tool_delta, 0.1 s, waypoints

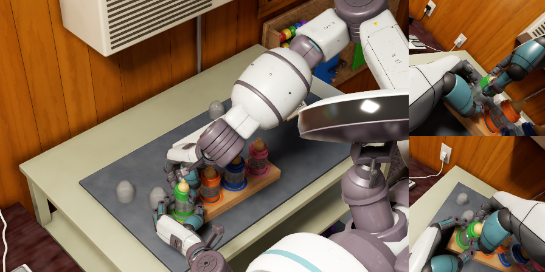R -41 1145 1119, -1 100 -2, -58 1 81, 42, tips 21 25 153, 30 88 155, 6 88 154. L -42 1195 1111, 18 22 96, 98 0 -19, 44, tips 22 -25 153, 30 -89 155, 6 -90 155. Base. Camera 1269, 1 66 76, 100 -1 0

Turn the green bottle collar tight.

R501500501498499556485t503532491i499477494m501489497 L501500499500500500485t504467491i499522494m500512496 B500500500
